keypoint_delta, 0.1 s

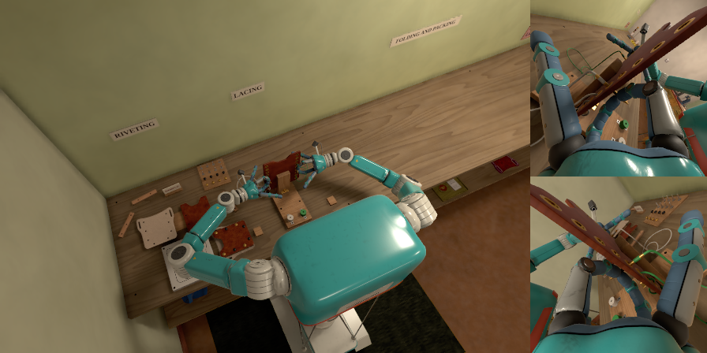R 77 1212 804, -97 14 -21, 14 99 3, 0, tips 0 -6 112, 90 0 113, 0 7 112, -93 0 111. L -43 1212 752, 82 14 55, 11 -99 8, 0, tips 0 6 112, 93 0 111, 0 -6 112, -92 0 113. Base. Camera 1379, -4 84 54, 100 5 0

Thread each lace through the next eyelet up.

R500500500t500502499i500500500m500496497r500500500 L500500500t500498499i501500500m500502498r499500500 B500500500
